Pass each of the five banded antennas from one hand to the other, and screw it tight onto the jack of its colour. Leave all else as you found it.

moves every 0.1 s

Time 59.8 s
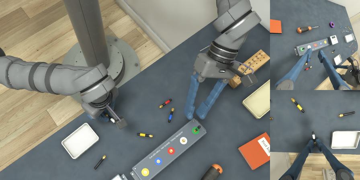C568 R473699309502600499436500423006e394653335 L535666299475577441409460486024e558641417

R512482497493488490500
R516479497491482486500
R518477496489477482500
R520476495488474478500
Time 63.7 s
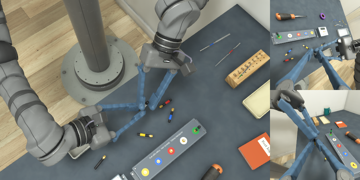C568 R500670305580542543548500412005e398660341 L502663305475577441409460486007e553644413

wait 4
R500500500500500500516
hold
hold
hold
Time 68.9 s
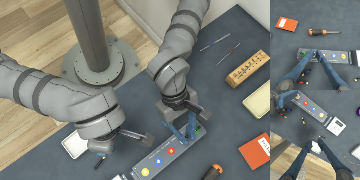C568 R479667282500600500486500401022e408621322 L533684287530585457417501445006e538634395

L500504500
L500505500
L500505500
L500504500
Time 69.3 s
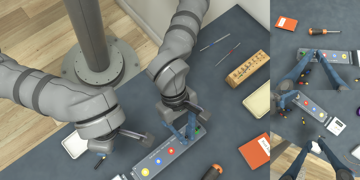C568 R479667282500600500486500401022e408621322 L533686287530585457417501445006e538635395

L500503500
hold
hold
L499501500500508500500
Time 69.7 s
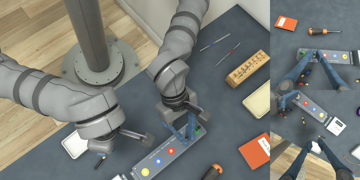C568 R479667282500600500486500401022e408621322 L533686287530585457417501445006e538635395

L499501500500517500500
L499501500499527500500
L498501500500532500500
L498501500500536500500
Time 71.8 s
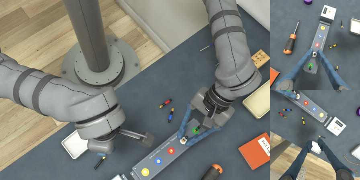C568 R479667282500600500486500401022e408621322 L531686287466585460425501567014e543630396

L501507500519479488500
L501506500525467485500
L503503501525460486500
L504500502520455489500
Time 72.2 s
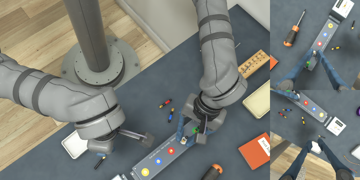C568 R479667282500600500486500401022e408621322 L532689287485595473410498544014e534623388

L503499502514453492500
L502499502508456496500
L501500502504459499500
L501500501502458503500
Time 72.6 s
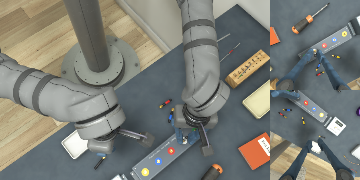C568 R479667282500600500486500401022e408621322 L533688288501598482400501498014e525618383

L499500500500453506500
L500500500499443509500
L500500500498434511500e500497499
L500500500498428512500
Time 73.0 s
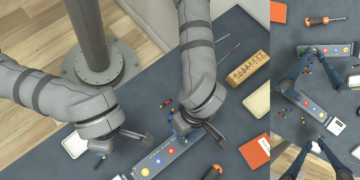C568 R479667282500600500486500401022e408621322 L533688288503599483417494445014e523617382

L500500500497425512500
L500500500497424513500
L500500500497424513500
L500500500497424513500
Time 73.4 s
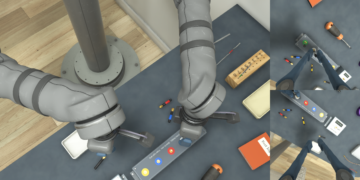C568 R479667282500600500486500401022e408621322 L533688288504599483483484403014e523617382

L499500500497425513500
L500500500497430512500
L500500500498439510486
L500500500498458507500
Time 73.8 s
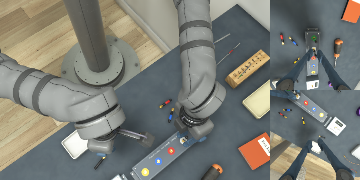C568 R479667282500600500486500401022e408621322 L533688288504599484556484419014e523618382

L500500500499476504500
hold
hold
hold
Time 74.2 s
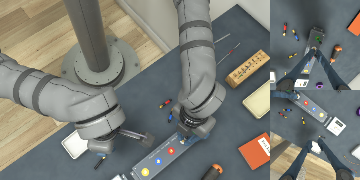C568 R479667282500600500486500401022e408621322 L532688288504599483572486432007e523618382

L500500500500503500500
L500500500501515497500e502497500
L500500500501531495500
L500500500502549491500
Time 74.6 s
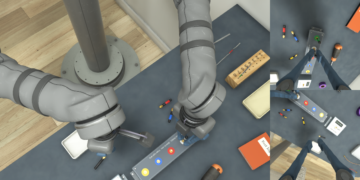C568 R479667282500600500486500401022e408621322 L532688288504599483563485424007e523617382

L500500500502561490500
L500500500502569488500
L500500500502572488500
L500500500503573487500
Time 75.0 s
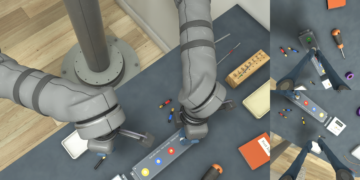C568 R479667282500600500486500401022e408621322 L532688288503599483500483401007e523617382

L500500500503573487500
L500500500503573487500
L500500500502573487500
L500500500502574488500
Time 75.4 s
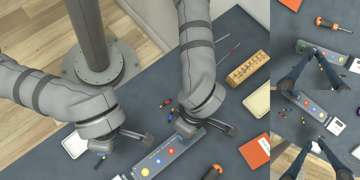C568 R479667282500600500486500401022e408621322 L532688288504599484429491430006e523618382

L500500500503574488500e501497500
L500500500503574487500
L500500499503573487500
L500500499503573487500
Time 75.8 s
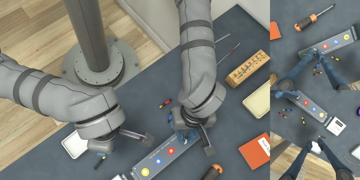C568 R479667282500600500486500401022e408621322 L533689288504599483400504502006e524617382

L500500500503573487500
L500500500502574487500
L500500500502574487500
L500500499502574487500
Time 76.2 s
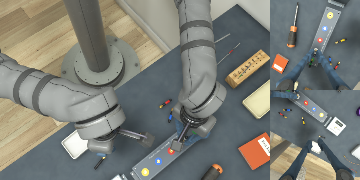C568 R479667282500600500486500401022e408621322 L533689288503599483431514571007e523618382

L500500499503573487500
L500500499503573487500
L500500500503573487500e501497500
L499500500502574487500
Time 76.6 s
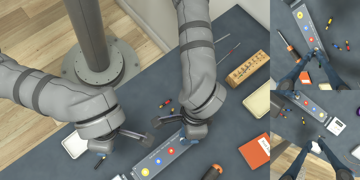C568 R479667282500600500486500401022e408621322 L533689288504599484504516599007e522617381

L500500500502574488500
L499500500502574488500
L499500500503574488500
L500500500503574487500
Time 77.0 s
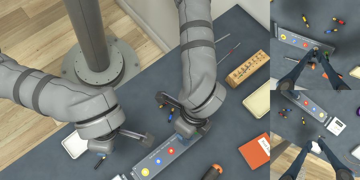C568 R479667282500600500486500401022e408621322 L533689288504599483574509567006e523617382

L500499500503572487500
L500499500502567488500
L500499500502558490510
L500500500501540493508
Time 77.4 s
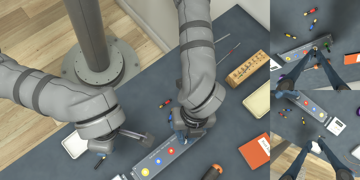C568 R479667282500600500486500401022e408621322 L533689288504599483600496500006e523618382

L500500500501523496500
hold
hold
hold
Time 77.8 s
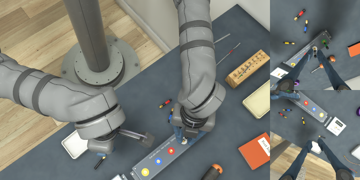C568 R479667282500600500486500401022e408621322 L533689288504599483598493480014e523618382

hold
hold
L500500500500484503500
L500500500499468506500
L500500500498450509500
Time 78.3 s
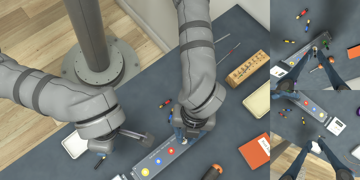C568 R479667282500600500486500401022e408621322 L533689288504599484600495492014e522617381

L500500500498438510500e504499501
L500500500497431511500
L500499500497428512500
L500500500497427513500
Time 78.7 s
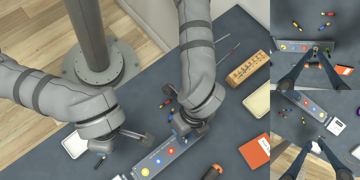C568 R479667282500600500486500401022e408621322 L532688288504598483582506556014e523617382

L501500501497427513500
L500500500498427513500
L500500500498427513500
L499500500498427513500
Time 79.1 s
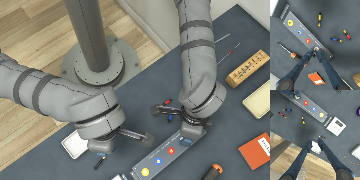C568 R479667282500600500486500401022e408621322 L533688288504599483527515595014e523617382

L499500500497426512500
L500500500497426512500e503499501
L500500500497426512500
L500500500497427513500
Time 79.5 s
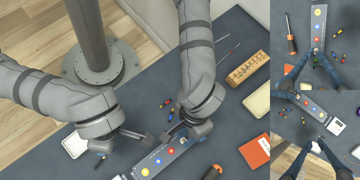C568 R479667282500600500486500401022e408621322 L532688288504598483442516580014e523617382

L500500501497427513500
L501500501498427513500
L501500501498426513500
L500500500498426513500
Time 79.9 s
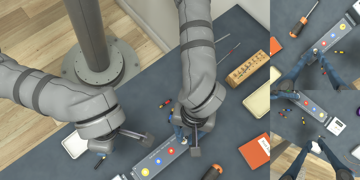C568 R479667282500600500486500401022e408621322 L533688288504599483401506515014e523617382

L499500500497426513500
L499500500497427512500e501498500
L500500500497427512500
L500500500497427512500
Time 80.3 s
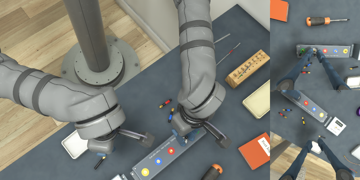C568 R479667282500600500486500401022e408621322 L532688288504599483420493441014e523617382

L500500500497426513500
L500500500497426513500
L500500500497426513500
L500500500497427513500
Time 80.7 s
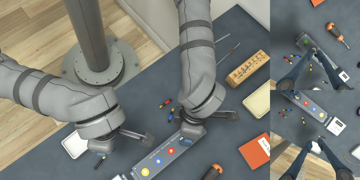C568 R479667282500600500486500401022e408621322 L532688288504599483487484402014e523617382

L500500500497428512500
L500500500498433511500
L500500500498442510486
L500500500498460507500
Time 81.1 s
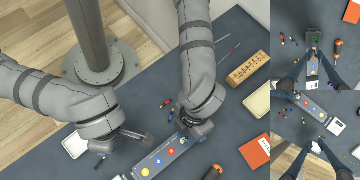C568 R479667282500600500486500401022e408621322 L532688288504599484557485419014e522617382

L500500500499477504500
hold
hold
hold
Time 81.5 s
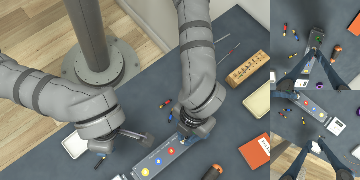C568 R479667282500600500486500401022e408621322 L533688288504599484572486432006e523618382

L500500500500503500500
L500500500500516497500e503497500
L500500500501531495500
L500500500502549491500
